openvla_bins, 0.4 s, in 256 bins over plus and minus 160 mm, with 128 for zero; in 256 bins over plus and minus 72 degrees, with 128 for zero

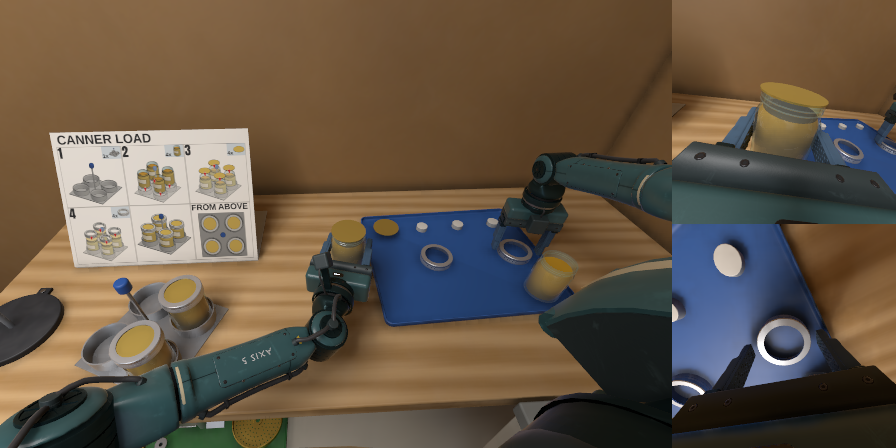R 430 53 735, 2 77 64, 98 12 -17, 86. L 27 38 624, 23 -63 74, 97 15 -17, 67. Base. Head -27 40. Camera 546, 0 -76 -65

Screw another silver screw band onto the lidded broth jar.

128 135 133 128 128 128 199 128 128 128 128 128 128 132 128 128 128 128 128
